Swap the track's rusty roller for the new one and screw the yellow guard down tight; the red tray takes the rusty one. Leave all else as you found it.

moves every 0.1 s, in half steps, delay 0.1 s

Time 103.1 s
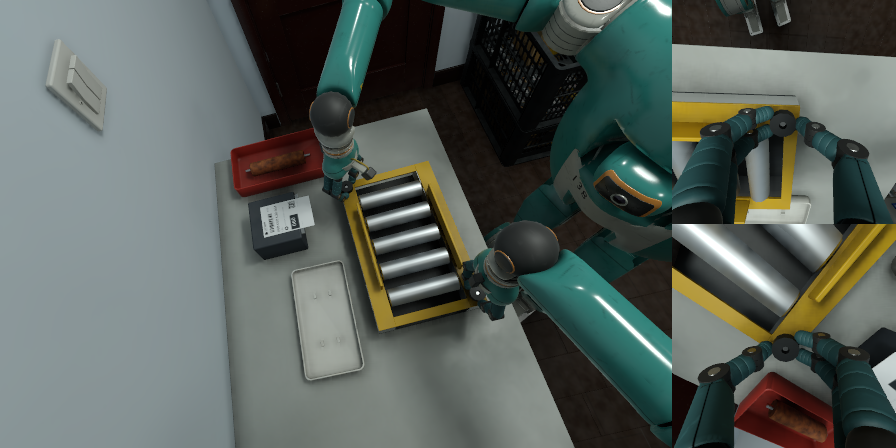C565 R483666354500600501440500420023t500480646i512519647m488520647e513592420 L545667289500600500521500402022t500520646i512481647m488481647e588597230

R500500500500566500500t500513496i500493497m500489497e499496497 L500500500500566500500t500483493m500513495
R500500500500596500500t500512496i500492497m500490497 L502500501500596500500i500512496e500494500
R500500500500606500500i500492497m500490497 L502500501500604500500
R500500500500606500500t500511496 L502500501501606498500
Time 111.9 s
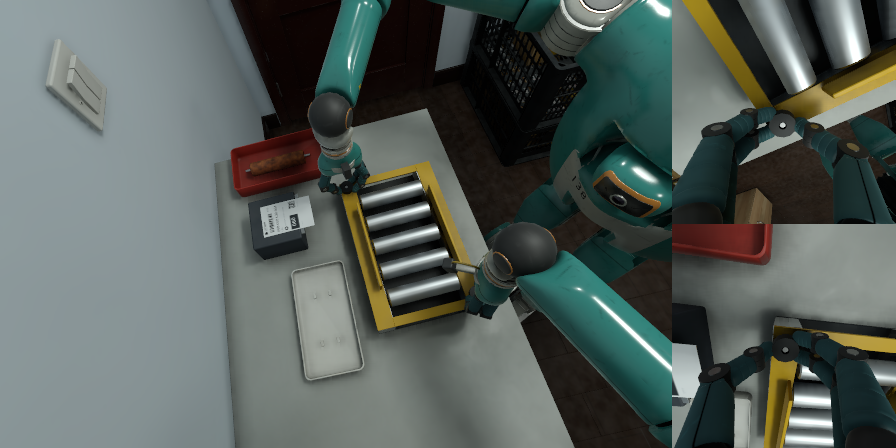C565 R482667353500600500594500534018t500482644i512517645m488516646e512590419 L545668290500600501536499593017t500518645i512484646m488483646e587597230

hold
R502500501500488500500 L502498501500488500500
hold
hold
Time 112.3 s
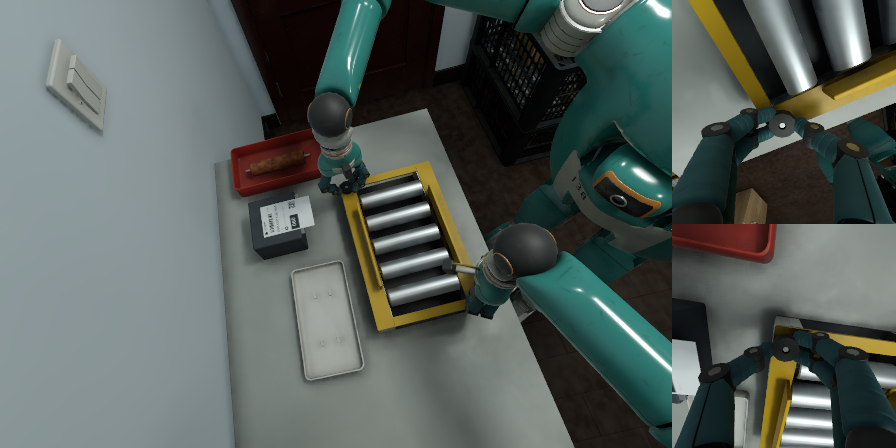C565 R482667353500600499591500541017t500482644i512518646m488516646e512592419 L545668290500600501528499596017t500518645i512484646m488483646e587597230

R502500501502522501500 L503500499498522499500
R502500501502546501500 L502500501498544499500
R502500501502554501500 L500500500498554499500
R502500501502552501500 L500498500500552500500
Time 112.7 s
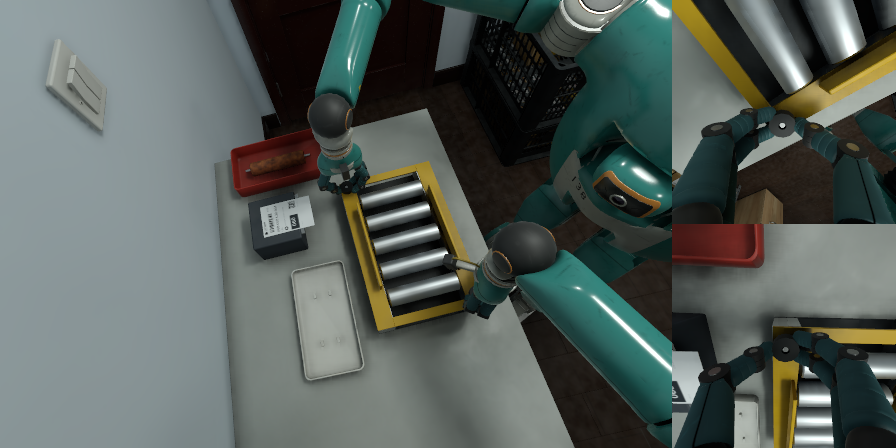C565 R482667353500600500597500525018t500482644i512517646m488516646e512592419 L545668290500600500543500590017t500518645i512483646m488483646e587597230

R502500501500532500500 L500498500500532500500
R503500499500512500500 L500500500499512502500
hold
hold
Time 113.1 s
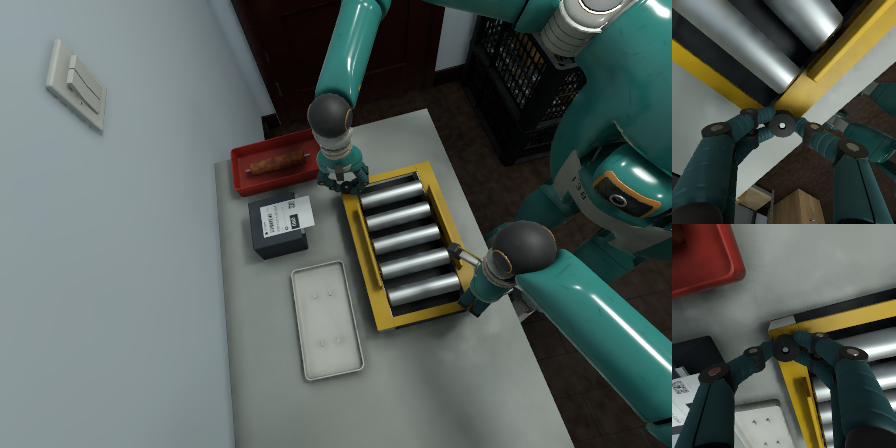C565 R482667353500600500600500502018t500482644i512517646m488516646e512592419 L545668290500600500564500577017t500518645i512483646m488483646e587597231

L500498500500516500500
L500498500501530498500
L500500500500534500500
L500500500500532500500
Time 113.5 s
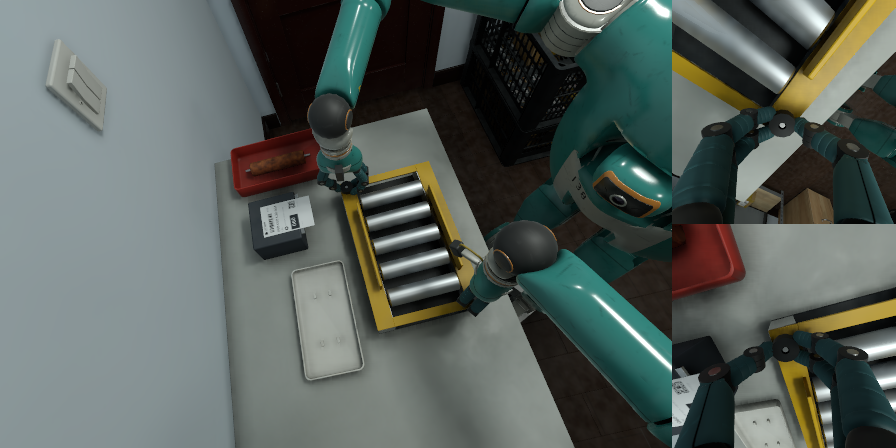C565 R482667353500600500600500502018t500482644i512517646m488516646e512592419 L545668290500600500572500570017t500518645i512483646m488483646e587597230

L500498500500522500500
hold
hold
R503500499499516502500 L500500500500516500500
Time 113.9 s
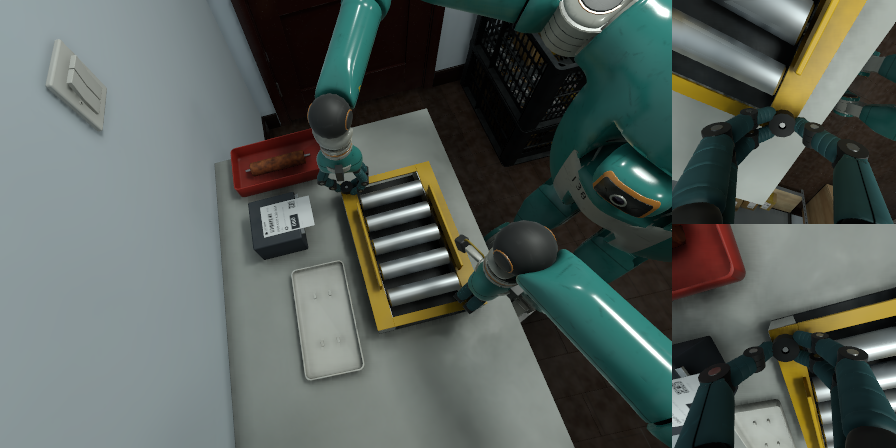C565 R482667353500600500600500502018t500482644i512517646m488516646e512592419 L546668290500600500581500558017t500518645i512483646m488483646e587597230

R503500499499528502500 L500500500500528500500
R503500499500522500500 L499498502500522500500
hold
hold
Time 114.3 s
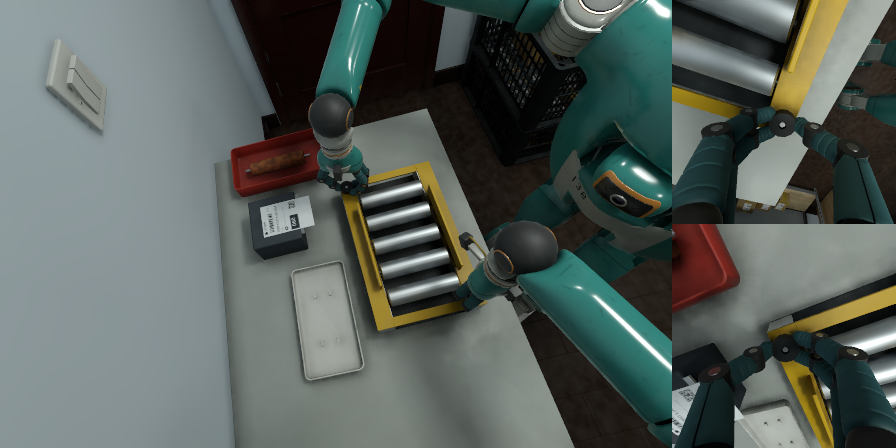C565 R482667353500600500600500490018t500482644i512517646m488516646e512592419 L546668290500600500588500548017t500518645i512483646m488484646e587597230

Rt500522489i500485494m500483493 Lt500477489i500518493m500518493
Rt500508497i500495498m500494498 Lt500492497i500506498m500506498
Rt500499500i500501500m500501500 Lt500501500i500499500m500499500
Rt500498500i500502500m500502500 L499500502t500502500i500498500m500498500
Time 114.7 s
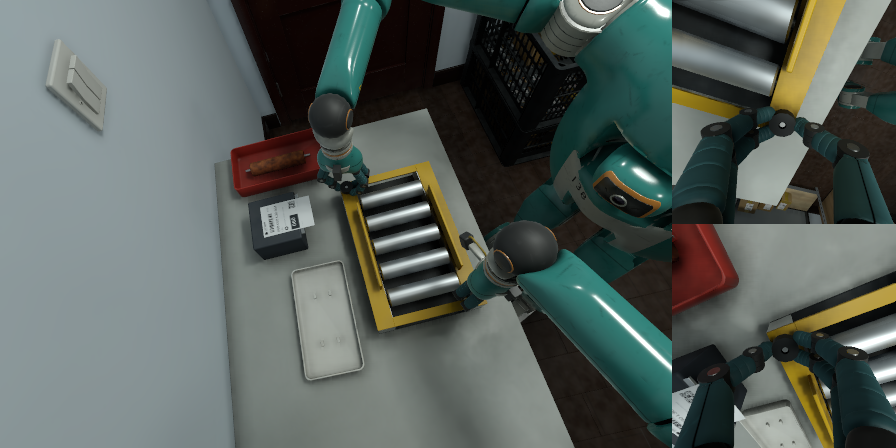C565 R482667353500600500599500489019t500481644i512518646m488517646e512592419 L546668290500600500588500548019t500519645i512482646m488483646e587597230

Rt500498500i500504500m500504500 Lt500503500i500497500m500497500
R500500500500502500500t500497500i500504500m500504500 Lt500504500i500497500m500496500
Rt500492500i500510500m500511500 Lt500510500i500490500m500489500
Rt500490501i500508501m500509501 L499500502t500508500i500491500m500488500
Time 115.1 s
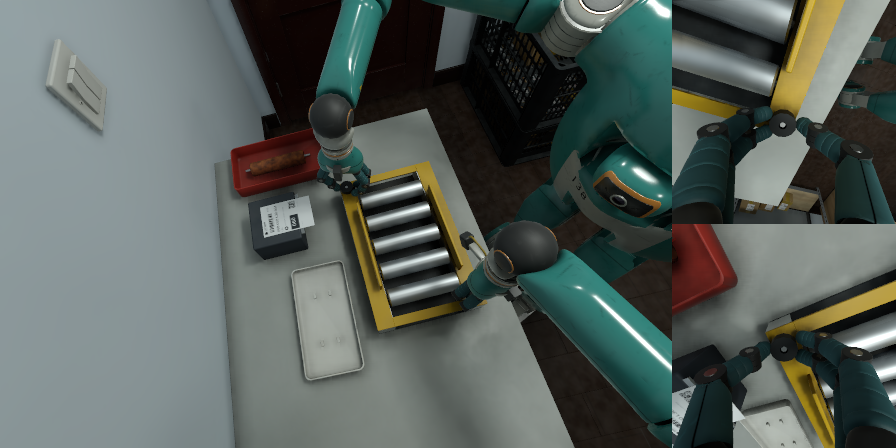C565 R482667353500600500599500488027t500477645i512522646m488520646e512592419 L545668290500600500588500547026t500523645i512479646m488479646e587597230

Rt500494501m500509501 Li500493500
Rm500507501 Lm500497500
R498498499 L500498500
R500486500i500502501 L500484500
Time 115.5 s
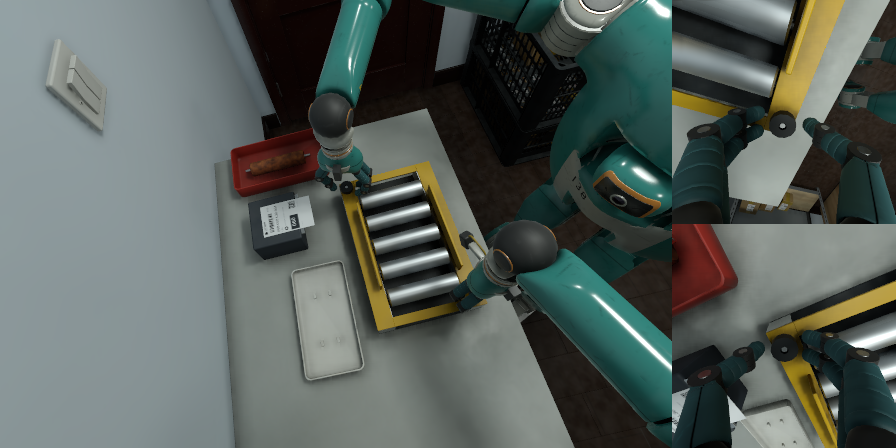C565 R482667353500600500599500488041t500470646i512528646m488529646e512592419 L545668290500600500588500547042t500530645i512471646m488469646e587597231

R501468498i500501500 L500466500
R502442501500492500500m500499500 L502442501500492500500m500501500e504460499
R507420504500482500500t500496500i500504500m500502500 L508422503500478500500t500505500i500495500m500496500e506446500
R523408514500462500500t500487500i500513500m500510500 L523410512500454500500t500514500i500487500m500487500
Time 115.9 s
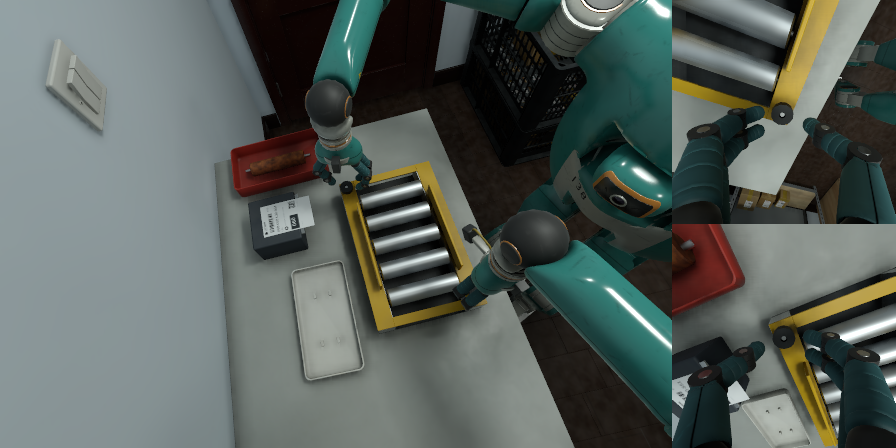C565 R483657353500600500600500492043t500470646i512529647m488531647e513589420 L546658290500600500586500551042t500530645i512471647m488471646e587592230

R538410524500444500500t500486500i500513500m500512500 L540412524500434500500i500487500m500487500
R550420532500442500500e533460541 L551422530500432500500e505470504
R553438535501450498500 L556440534500442500500t500504500e508452509
R542460527501468498500 L546460526500462500500e509444511
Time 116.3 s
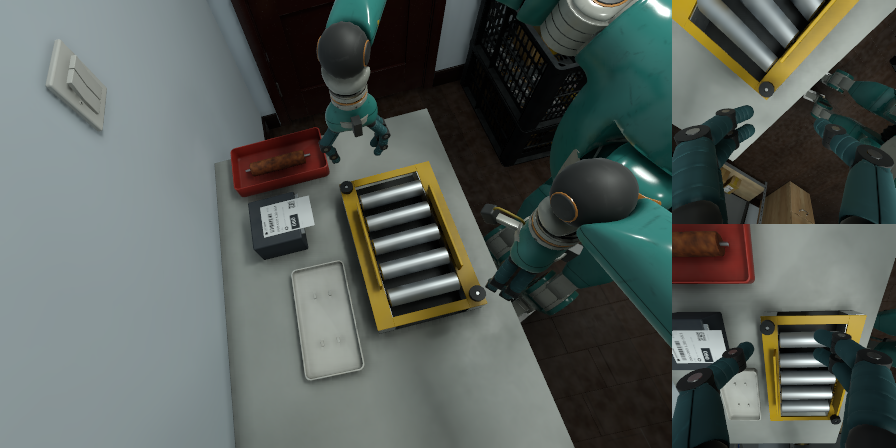C565 R492639359499600500595501530068t500457646i512541647m488542647e519581427 L555640296500600500555500583067t500543645i512458647m488458647e589582231

R530476519501486498500 L530474517501482498500e506468506
R514488507i500501500 L514490509501494498500
R504498501500498500500
R500502500
